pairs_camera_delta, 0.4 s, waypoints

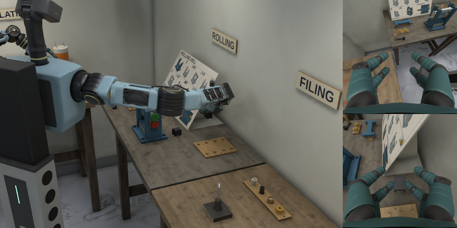R 165 -25 1774, -20 26 95, 96 -12 24, 57, tips 19 -37 131, 19 37 131, -19 18 130, -19 -19 130. L -600 -267 1979, 76 55 34, 10 43 -90, 47, tips 19 32 131, 19 -31 131, -19 -31 131, -19 31 131. Base. Camera 1681, 0 -90 -44

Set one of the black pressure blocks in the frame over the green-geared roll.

R: position x=+0 y=-45 z=-22 rotation rx=+0.0 ry=+0.5 rz=+0.1 grip=+1 thumb thumb_x=+0 thumb_y=+0 thumb_z=+0 index index_x=+0 index_y=+0 index_z=+0 middle middle_x=+0 middle_y=-20 middle_z=-9 ring ring_x=+0 ring_y=+21 ring_z=-9 | L: position x=+0 y=-41 z=-20 rotation rx=+0.0 ry=+0.0 rz=-0.1 grip=+1 thumb thumb_x=+0 thumb_y=+0 thumb_z=+0 index index_x=+0 index_y=+0 index_z=+0 middle middle_x=+0 middle_y=+0 middle_z=+0 ring ring_x=+0 ring_y=+1 ring_z=+0 | base forward=+0 left=+0 turn_left=+0.0
